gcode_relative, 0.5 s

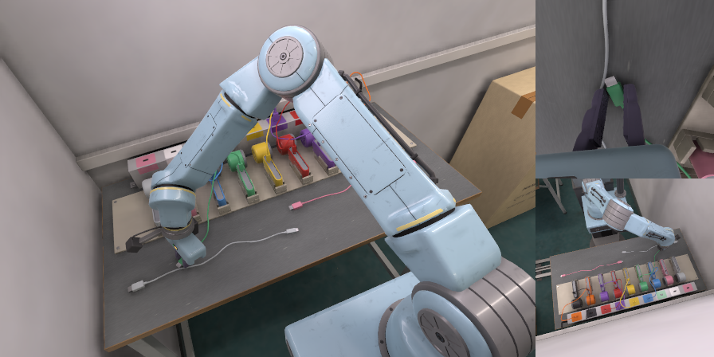R 431 371 17, -10 23 -97, 92 39 0, 20. Base. Camera 18 260 640, 65 -19 -73, -36 -93 -8

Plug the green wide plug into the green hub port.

G91 G1 X4.0 Y-3.8 Z-0.2 A13.2 B5.8 C0.6 S20.1
